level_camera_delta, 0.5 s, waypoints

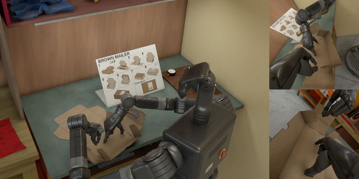R -81 1234 1230, 0 100 1, -79 0 -61, 69, tips 16 -10 122, 16 104 124, 6 43 74, -9 40 66, -21 39 59. L -152 1137 1099, 7 100 -7, -39 -3 -92, 0, tips 14 -37 124, 16 -54 125, 6 -45 63, -10 -43 56, -22 -42 50. Base. Camera 2097, 2 59 80, 100 -3 0

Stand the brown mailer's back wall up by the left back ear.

R505515501502500496485t500502500i503487503m500500500r500500500l500500500 L499488502501498501514t501511500i498486500m500501509r500502507l501503508 B500500500
